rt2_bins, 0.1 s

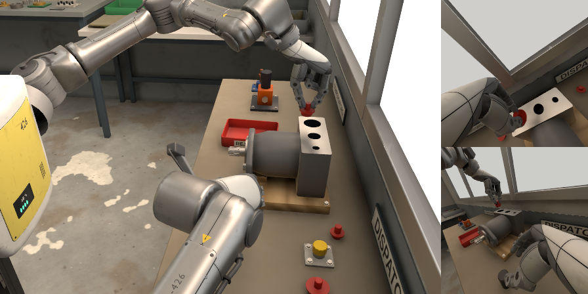R 538 -68 118, -18 68 -71, 97 26 0, 43, tips 14 21 134, 24 80 135, 6 81 135, -11 81 131. L 740 144 210, -1 0 -100, -100 7 1, 1, tips 17 -38 133, 17 -62 135, 7 -49 68, -11 -47 60. Base. Camera 506 -654 595, 3 85 -53, 100 -4 -1

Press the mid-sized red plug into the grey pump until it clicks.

0 128 128 128 128 128 128 149 128 128 128 128 128 128 128 128 128 128 128 128 130 119 127 128 127 122 255 128 128 128 128 128 128 128 128 128 128 128 128 128 128 128
